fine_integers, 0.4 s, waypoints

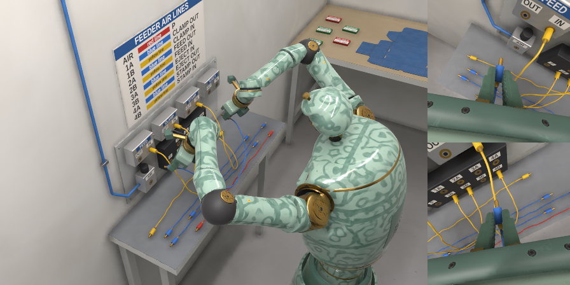R 545 -80 262, 51 -15 -85, -27 -96 0, 13. L 561 260 278, 54 13 -83, 27 -96 2, 13. Base. Camera -121 1106 1311, 40 -64 -66, -86 -51 -3
54479,-7965,26154,29166,-4078,8400,1271,56078,26033,27837,-29217,-4121,-8969,1267,0,0,0

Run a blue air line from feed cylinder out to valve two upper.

60389,-1966,22522,29535,-921,9972,0,61055,26345,28122,-29634,-890,-10275,18,3,12,2
